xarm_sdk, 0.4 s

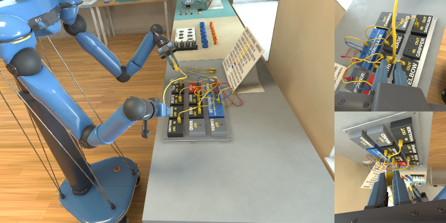R 569 -182 237, 32 73 -61, -95 22 -23, 15. L 567 228 237, 46 -57 -68, -89 -26 -39, 15. Base. Camera 715 -930 807, -15 79 -60, 99 12 -9
right.set_servo_cartesian([568.6, -181.6, 236.9, -159.6, 49.5, -87.4])
right.set_gripper_position(133)
left.set_servo_cartesian([567.1, 228.4, 236.6, -150.5, -38.5, -93.0])
left.set_gripper_position(133)
base.move(0.0, 0.0, 0.0)

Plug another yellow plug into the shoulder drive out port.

right.set_servo_cartesian([570.4, -182.9, 235.6, -160.2, 49.8, -87.4])
right.set_gripper_position(3)
left.set_servo_cartesian([569.2, 227.4, 235.6, -150.7, -38.4, -92.9])
left.set_gripper_position(0)
base.move(-54.2, 12.4, 2.9)
